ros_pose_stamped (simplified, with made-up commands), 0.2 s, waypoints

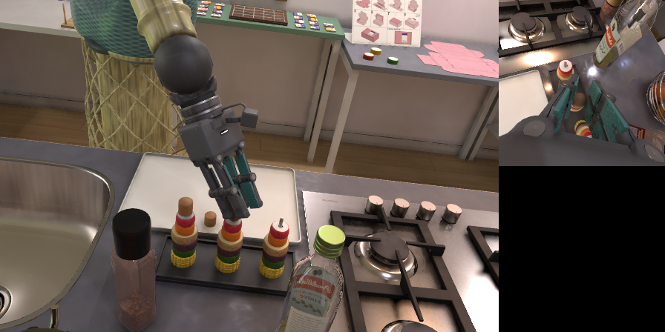R 1028 -144 161, 52 24 -82, 43 -90 0, 22. Base. Camera 1476 -419 592, -70 44 -56, 46 88 11
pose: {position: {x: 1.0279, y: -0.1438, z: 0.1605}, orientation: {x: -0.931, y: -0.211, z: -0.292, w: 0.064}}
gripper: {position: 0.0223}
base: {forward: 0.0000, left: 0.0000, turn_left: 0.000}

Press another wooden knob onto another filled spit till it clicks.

pose: {position: {x: 1.0282, y: -0.1439, z: 0.1561}, orientation: {x: -0.931, y: -0.211, z: -0.292, w: 0.064}}
gripper: {position: 0.0139}
base: {forward: -0.0002, left: 0.0000, turn_left: 0.000}
